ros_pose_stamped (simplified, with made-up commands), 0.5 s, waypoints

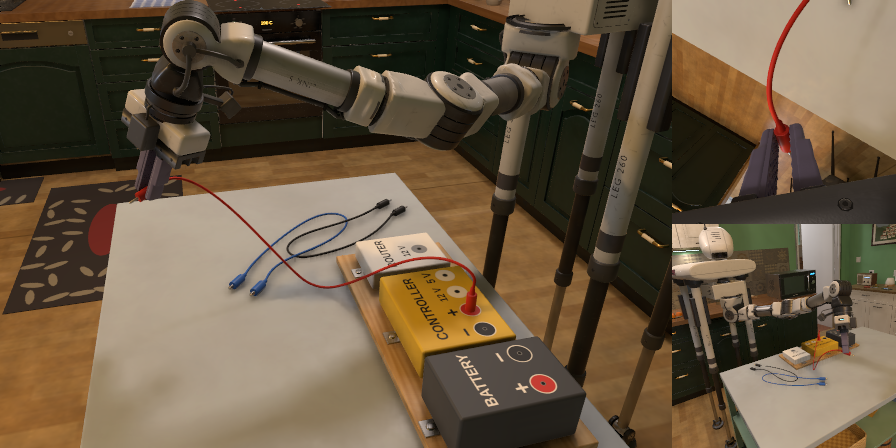R 968 68 203, 31 -26 -91, -41 83 -38, 12. Base. Camera 1036 821 544, -37 -79 -49, -91 42 0
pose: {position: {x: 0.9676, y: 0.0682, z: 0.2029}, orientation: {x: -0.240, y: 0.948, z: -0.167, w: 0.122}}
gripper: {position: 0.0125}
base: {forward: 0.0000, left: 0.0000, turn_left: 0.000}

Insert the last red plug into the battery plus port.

pose: {position: {x: 0.9162, y: 0.1304, z: 0.2737}, orientation: {x: -0.373, y: 0.891, z: -0.249, w: 0.069}}
gripper: {position: 0.0000}
base: {forward: -0.0001, left: -0.0001, turn_left: 0.000}
